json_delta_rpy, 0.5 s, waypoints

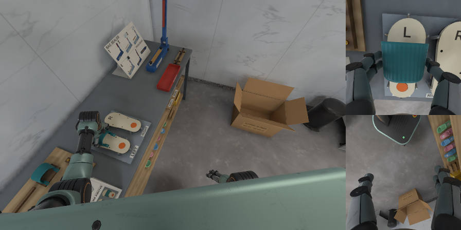R 166 -238 956, 6 0 -100, 85 53 5, 126, tips 0 -75 146, 12 74 147, -12 74 147. L 515 357 904, 8 18 -98, 89 -45 -1, 88, tips 0 54 146, 12 -51 147, -12 -50 147. Base. Camera 122 -10 1678, 53 -7 -84, -13 -99 0

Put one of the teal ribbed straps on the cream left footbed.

{"right": {"position": {"x": -0.8, "y": 0.8, "z": 0.3}, "rotation": {"roll": -0.1, "pitch": -0.1, "yaw": 0.0}, "index": {"index_x": 0.0, "index_y": -0.1, "index_z": 0.0}, "middle": {"middle_x": 0.0, "middle_y": -0.1, "middle_z": 0.0}}, "left": {"position": {"x": 0.8, "y": -0.8, "z": -9.0}, "rotation": {"roll": -0.1, "pitch": -0.3, "yaw": 0.0}, "grip": 0.58, "thumb": {"thumb_x": 0.0, "thumb_y": -14.9, "thumb_z": 0.4}, "index": {"index_x": 0.0, "index_y": 11.2, "index_z": 0.1}, "middle": {"middle_x": 0.0, "middle_y": 10.8, "middle_z": -0.1}}, "base": {"forward": 0.1, "left": 0.0, "turn_left": 0.0}}
